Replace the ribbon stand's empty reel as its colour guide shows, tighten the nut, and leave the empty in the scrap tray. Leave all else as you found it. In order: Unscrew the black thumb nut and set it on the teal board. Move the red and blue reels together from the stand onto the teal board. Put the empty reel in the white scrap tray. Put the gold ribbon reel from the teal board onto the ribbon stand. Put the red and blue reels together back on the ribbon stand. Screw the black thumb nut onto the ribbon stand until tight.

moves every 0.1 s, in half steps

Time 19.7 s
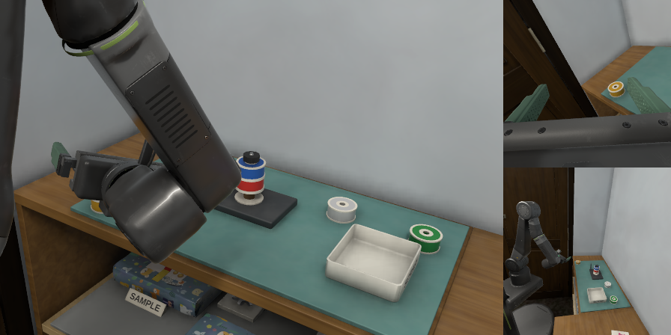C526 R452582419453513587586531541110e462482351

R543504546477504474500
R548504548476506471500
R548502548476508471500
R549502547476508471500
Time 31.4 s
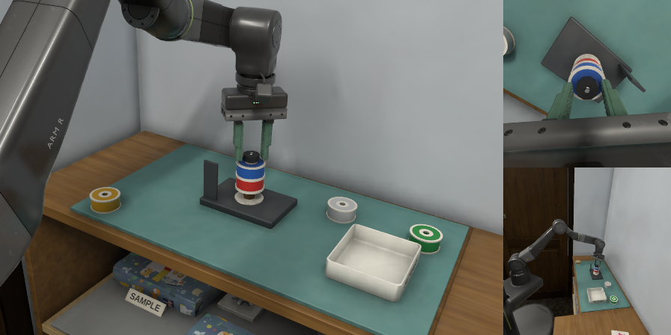C526 R506607474500600500401500487039e461513401

R499498497502610501500
R499498497502610501500
R499498497500610500500
R499498497500610500500
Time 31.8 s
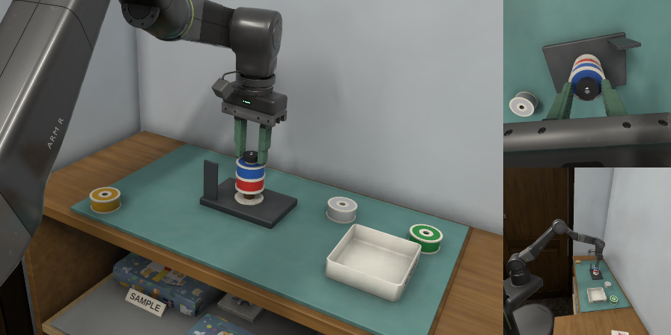C526 R506607474500600500424500566039e461513401

R499498497500610500500
R499496497500610500500
R499498497500610500500
R499498497500610500500
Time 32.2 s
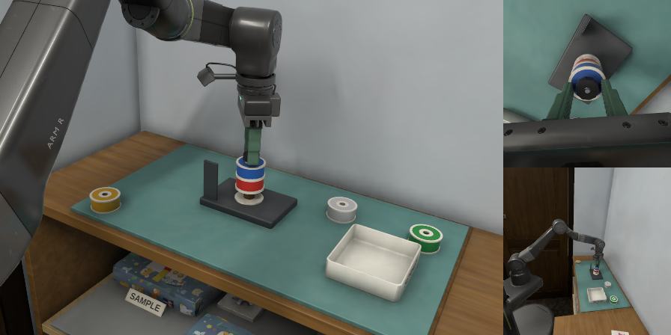C526 R506607474500600500498500600039e461513401

R499498497502608501500
R499498497502608501500
R499498497500610500500
R498498499500610500500
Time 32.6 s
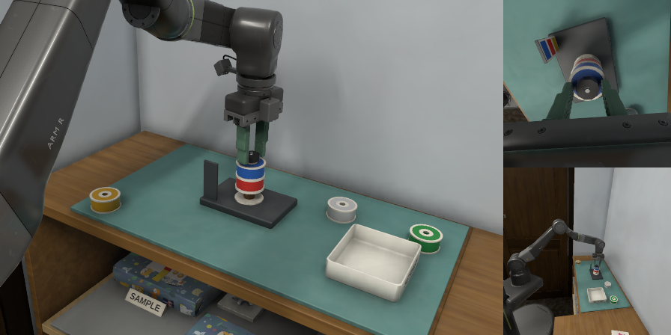C526 R506607474500600500573500568039e461513401

R498498499500610500500
R499496497500584500500
R499498497500540500500
R499498497
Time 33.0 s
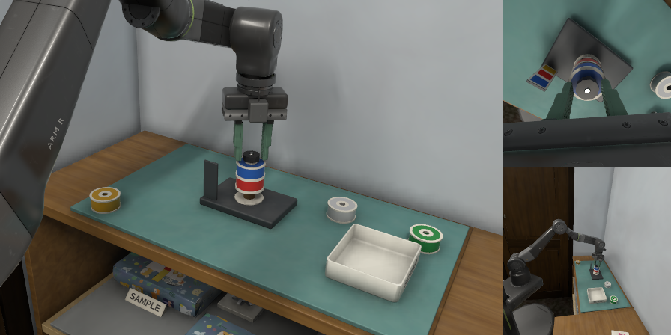C526 R506607474500600500599500516039e461513401

hold
hold
R499498497501500498461
hold
hold
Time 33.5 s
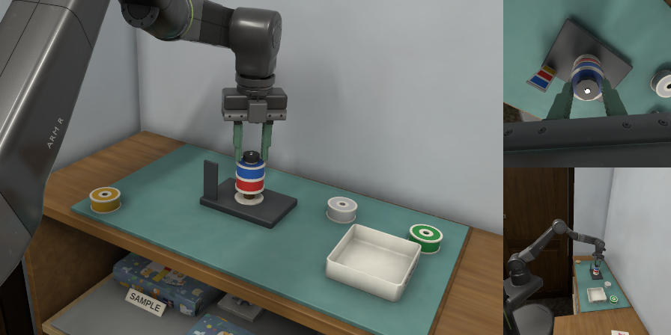C526 R506607474500600500599500516039e461513401

hold
hold
hold
R499498497500474500500
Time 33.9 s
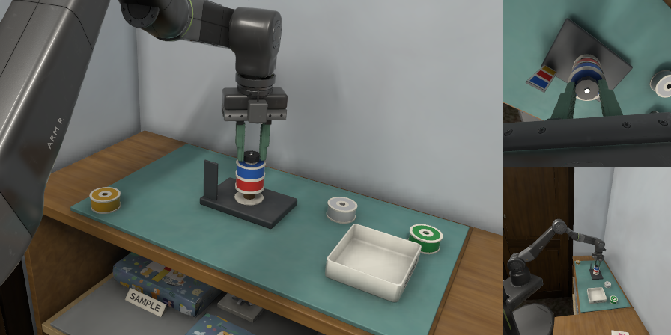C526 R506607474500600500598500518031e461512401

R499498497500430500500
R499498497500402500500
R499496497500392500500
R499496497500390500500
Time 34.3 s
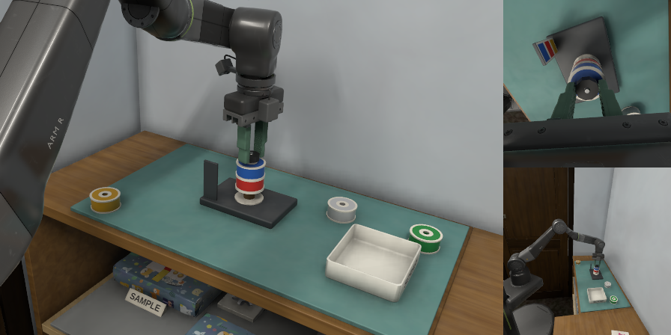C526 R506607474500600500561500580031e461512401

R499496497500390500500
R499496497500390500500
R499496497500390500500
R499496497500390500500
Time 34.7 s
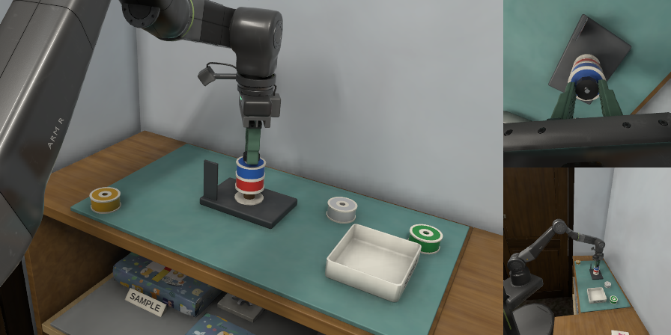C526 R506607474500600500481500598031e461513401

R499496497500390500500
R499496497500392500500
R499496497500392500500
R499496497501390498500
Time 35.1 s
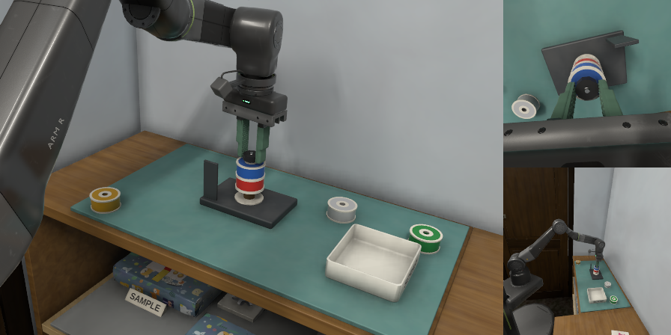C526 R506607474500600500415500552031e461513401

R499496497501390498500
R499496497500390500500
R499496497500390500500
R499496497501390498500
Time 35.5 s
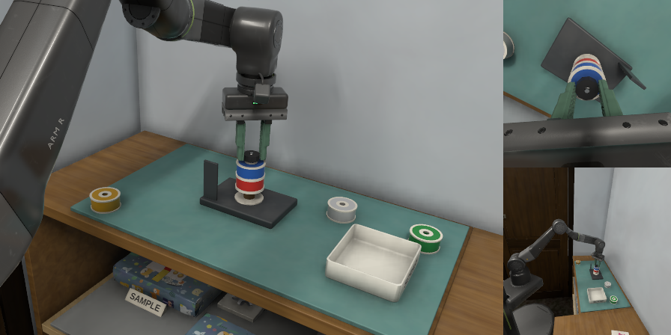C526 R506607474500600500404500472031e461513401

R499496497501390498500
R499496497501390498500
R499496497501390498500
R499496497501390498500
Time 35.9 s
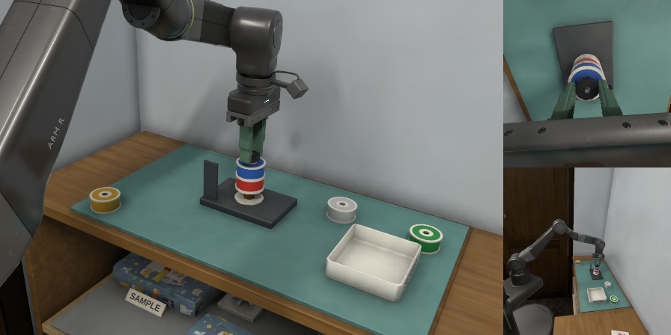C526 R506607474500600500448500415031e461513401

R499496497501390498500
R499496497500390500500
R499496497500390500500
R499496497502390501500
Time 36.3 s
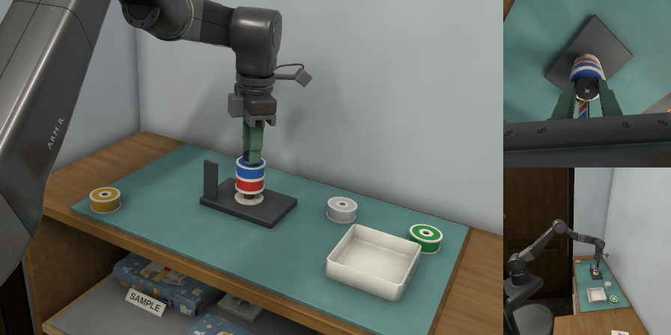C526 R506607474500600500528500404031e461513401

R499496497502390501500
R499496497500416500500
R499496497500460500500
hold
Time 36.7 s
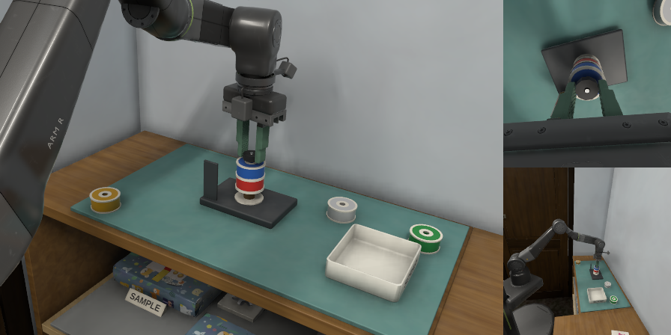C526 R506607474500600500577500437031e461513401

hold
R499496497502500501510
R499496497502500501508
hold
hold
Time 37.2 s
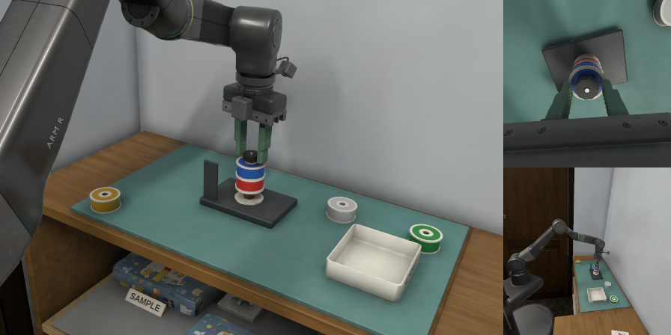C526 R506607474500600500577500437041e461512401

R499498497500508500500
R499500497500548500500
R499500497500588500500
R499498497500606500500
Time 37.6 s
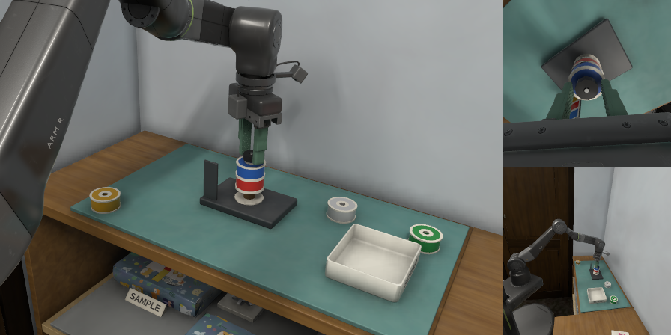C526 R506607474500600500542500409039e461512401

R499498497500610500500
R498498499500610500500
R499498497500610500500
R499498497500610500500
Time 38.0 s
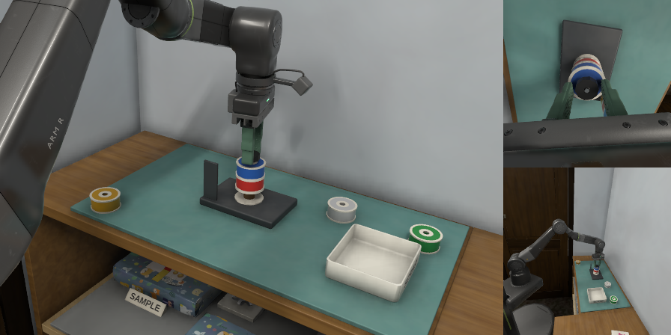C526 R506607474500600500460500408039e461513401

R499498497500608500500
R499498497500608500500
R499498497500610500500
R499498497500610500500
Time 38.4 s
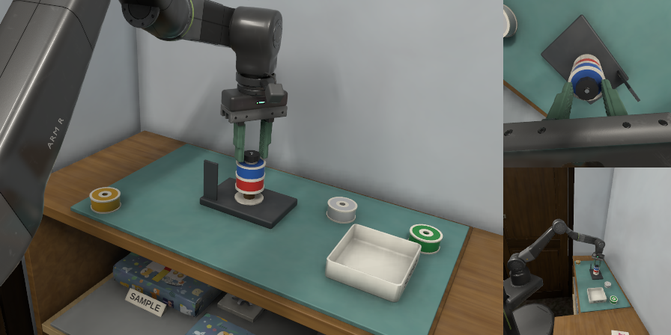C526 R506607474500600500405500467039e461513401

R499498497500610500500
R499498497500610500500
R499498497500610500500
R499498497500610500500
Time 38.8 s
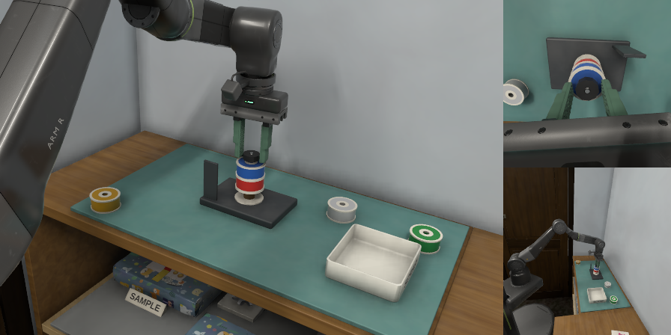C526 R506607474500600500413500549039e461513401

R499498497500610500500
R498498499500610500500
R498498499500608500500
R499498497501608498500
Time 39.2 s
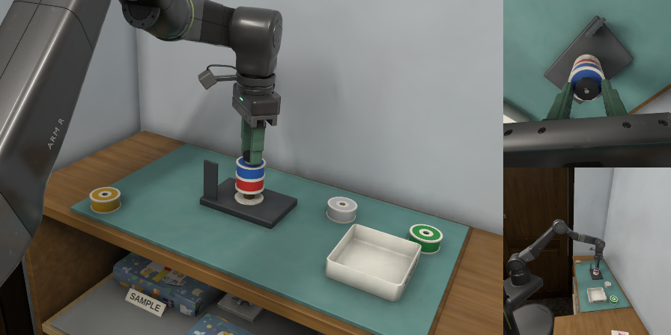C526 R506607474500600500477500597039e461513401

R499498497501610498500
R499498497502610501500
R499498497502610501500
R499498497500610500500
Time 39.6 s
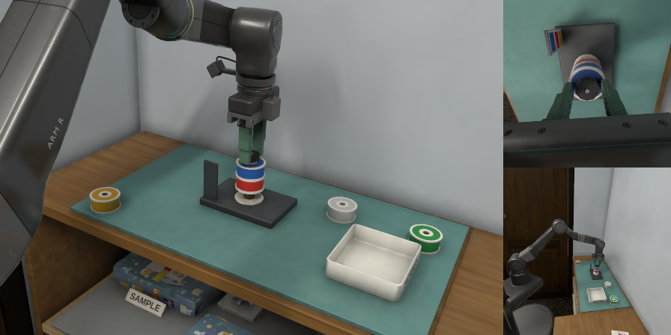C526 R506607474500600500557500582039e461513401

R499498497500610500500
R499498497500610500500
R499498497500602500500
R499498497500562500500
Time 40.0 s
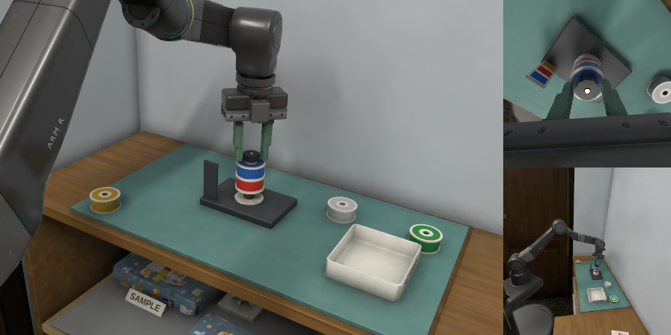C526 R506607474500600500598500519039e461513401

R499498497500522500500
hold
hold
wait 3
R499500497
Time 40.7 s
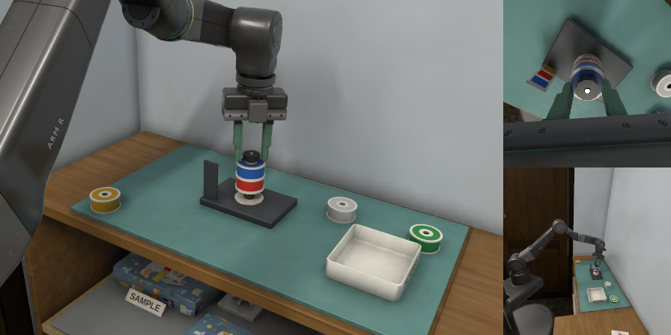C526 R506607474500600500599500515039e461513401

hold
hold
hold
R499498497501500498461
hold
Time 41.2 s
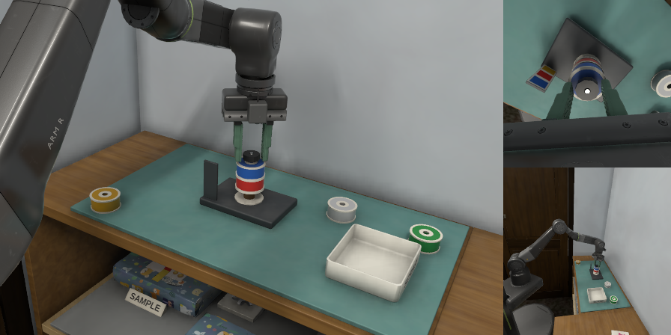C526 R506608474500600500599500515039e461513401

hold
hold
hold
hold
R498496499500474500500
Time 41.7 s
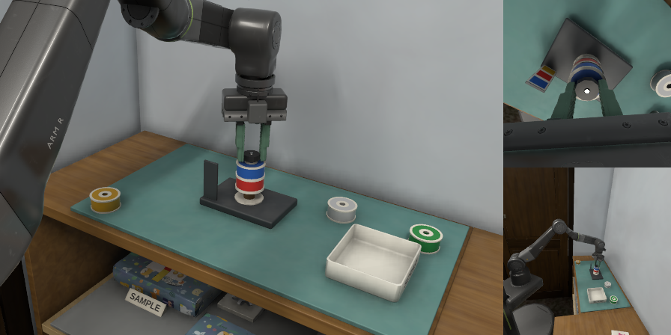C526 R506608474501600500599499515031e461513401

R498496499499430502500
R498496499499400502500
R498496499500392500500
R498496499500390500500
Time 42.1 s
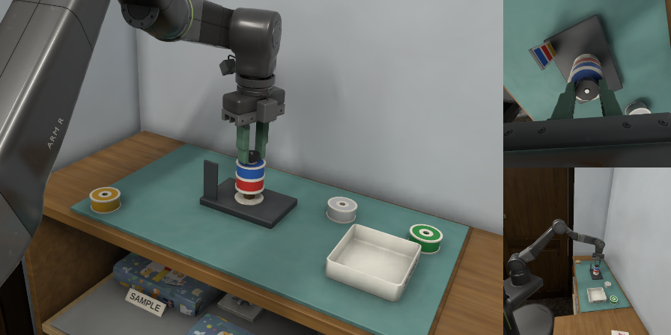C526 R506607474501600500569500572031e461513401

R498496499499390502500
R497496497499390502500
R497496497500388500500
R497496497500388500500
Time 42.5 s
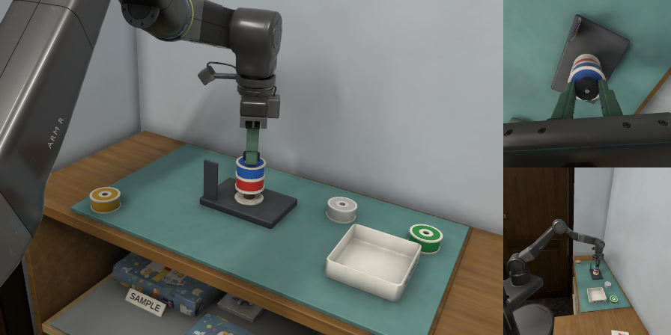C526 R506607474500600500492500600031e461512401

R497496497500390500500
R497496497498390499500
R497496497498390499500
R497496497500390500500
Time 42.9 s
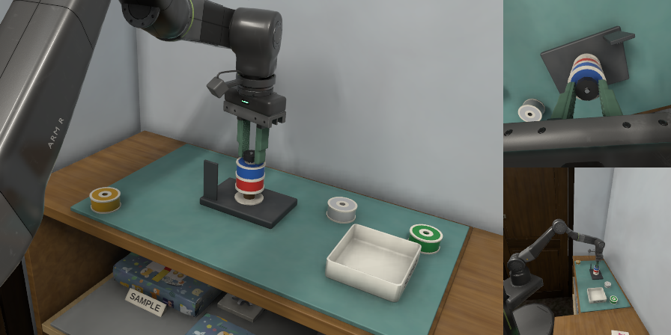C526 R506607474500600500421500561031e461512401

R497496497498390499500
R497496497498390499500
R497496497500390500500
R499496497500388500500
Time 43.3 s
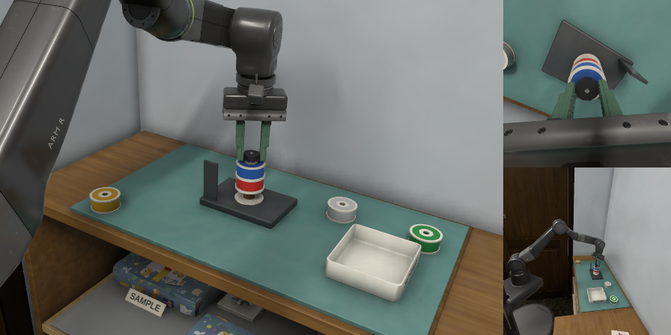C526 R506607474500600500402500482031e461513401

R499496497501388498500
R499496497501390498500
R499496497500392500500
R499496497501390498500
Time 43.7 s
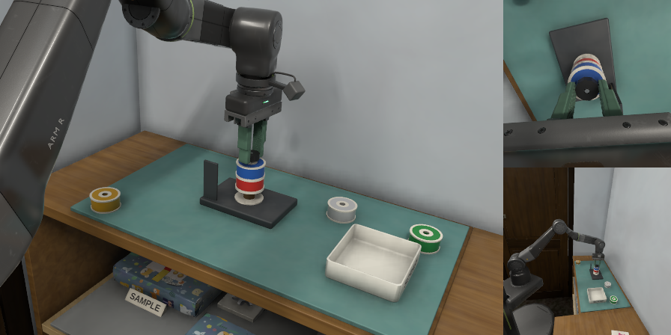C526 R506607474499600500448500415031e461513401

R499496497501390498500
R499496497500390500500
R499496497500390500500
R499496497500390500500
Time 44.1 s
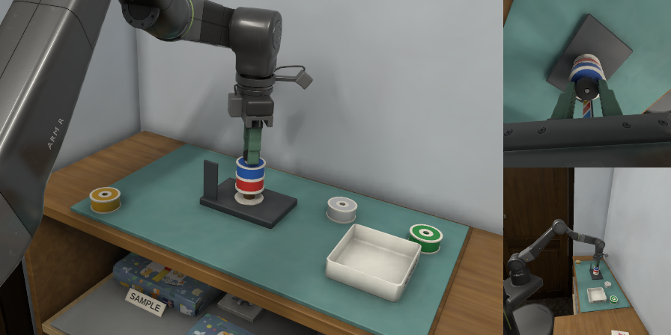C526 R506607474500600500528500404031e461513401

R499496497500390500500
R499496497502416501500
R499496497502460501500
hold
